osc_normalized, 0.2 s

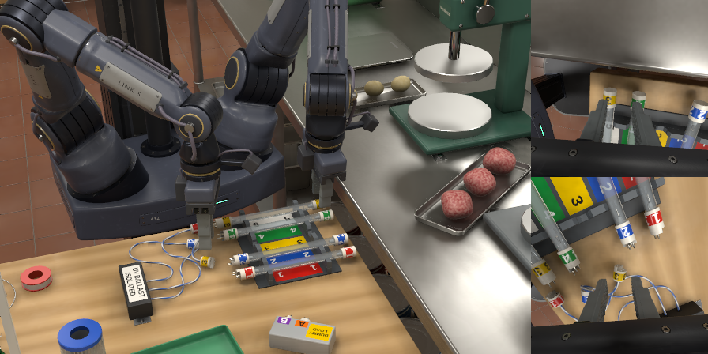R 438 -49 60, 9 -5 -99, 90 -42 10, 29. L 400 190 58, -16 2 -99, 98 -11 -16, 29. Camera 1649 -396 949, -80 30 -52, 38 92 -4

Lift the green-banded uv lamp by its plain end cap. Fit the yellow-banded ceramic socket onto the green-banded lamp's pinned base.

[-0.011, -0.006, -0.044, -0.031, -0.049, -0.235, 0.47, 0.144, -0.020, 0.006, 0.034, 0.282, 0.000, 0.46]
